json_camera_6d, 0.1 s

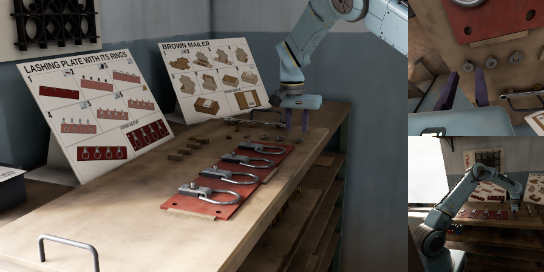R 238 -28 1248, 3 96 27, -91 -9 41, 32. Base. Camera 1187, -2 -96 -26
{"arm": {"position": [0.238, -0.028, 1.248], "rotation": [-0.418, 0.253, -0.872, -0.908, -0.089, 0.409], "gripper": 0.032}, "base": [0.000, 0.000, 0.000]}

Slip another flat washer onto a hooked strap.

{"arm": {"position": [0.242, -0.025, 1.252], "rotation": [-0.418, 0.253, -0.873, -0.908, -0.089, 0.409], "gripper": 0.032}, "base": [0.000, 0.000, 0.000]}
